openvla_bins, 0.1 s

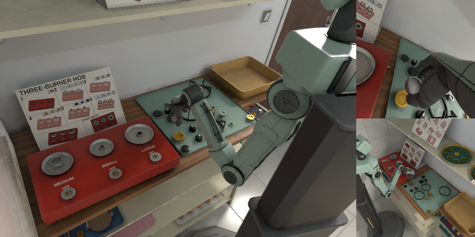R -6 1 1186, -8 75 66, -20 -66 72, 46, tips 19 22 148, 31 88 150, 8 88 149, -14 52 68. Base. Camera 909, 9 -75 -65

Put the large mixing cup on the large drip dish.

111 131 121 128 124 125 69 128 128 128 128 128 128 128 128 128 128 128 128 128 128 128
